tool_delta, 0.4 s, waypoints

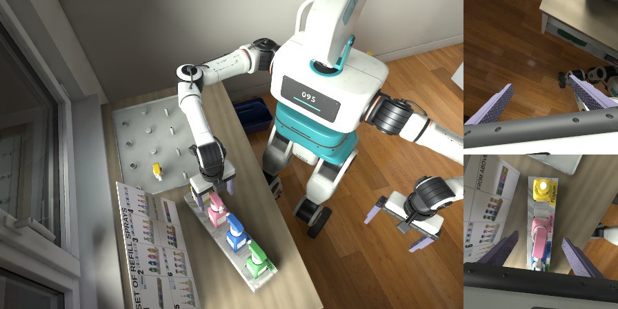R -73 945 462, 0 100 0, 85 0 53, 100. L 451 914 330, 0 100 0, -78 0 63, 128. Base. Camera 1168, -2 83 56, 100 2 0

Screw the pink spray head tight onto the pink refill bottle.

R500500500500500398500 L500500500 B500500500
